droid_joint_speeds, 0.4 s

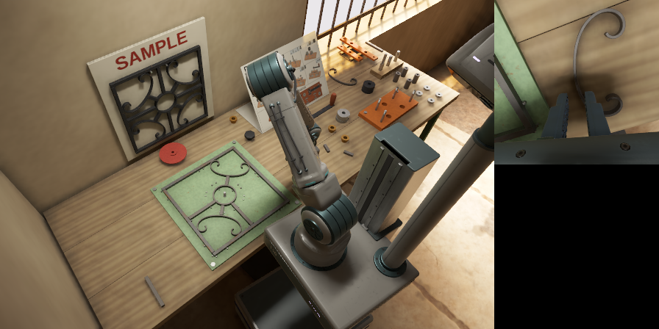R joints 82 43 -42 135 70 29 -86, -109 -300 68, 0 1 -100, -99 13 0, 19. Torso joints 582. Base. Camera 481 274 1134, -33 -52 -79, -85 53 0

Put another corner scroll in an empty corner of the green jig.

[0.18, 0.24, 0.26, -0.15, 0.31, -0.10, -0.20, 0.83, 0.000, 0.000, 0.000, 0.000]
